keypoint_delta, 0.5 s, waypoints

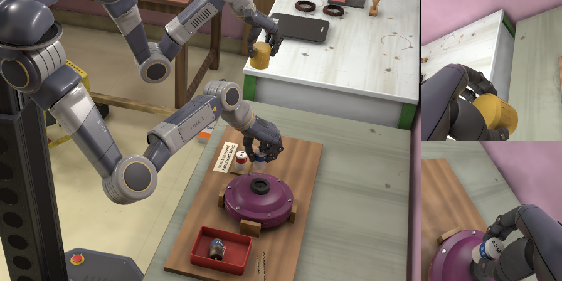R 164 957 1194, 0 100 0, 97 0 24, 22, tips 15 28 124, 24 64 126, 6 65 125, -10 42 56, -22 42 51. L 188 871 1574, 0 100 0, -96 0 -28, 50, tips 15 -13 124, 21 -76 126, 4 -80 125, -13 -76 121, -27 -75 109. Base. Camera 1123, 3 61 79, 100 -4 0

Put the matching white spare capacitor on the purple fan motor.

R505518466513500503484501496t502526491i498486495m500487494r500500500l501499501 L500500500515500503485500496t499489499i500504499m500505499r501503500l500500500 B500500500
